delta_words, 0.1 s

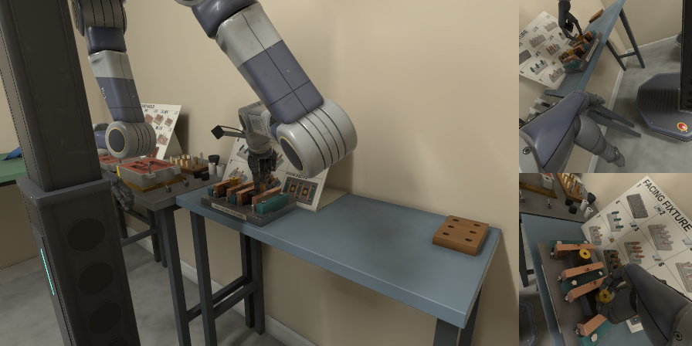R -16 299 855, 0 100 0, 11 0 99, 19, tips 15 31 123, 23 65 125, 5 65 124, -11 43 56, -22 42 51. L -479 366 886, 0 100 0, -100 0 -1, 96, tips 15 12 123, 21 -106 124, 4 -106 125, -13 -107 122, -28 -104 102. Base. Camera 1203, -1 30 96, 100 4 0

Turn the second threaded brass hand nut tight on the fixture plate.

R left 2 up 1 away 2 cw 26 close 14t504518494i499490497m500492497r500500500l501499501 L right 0 B500500500
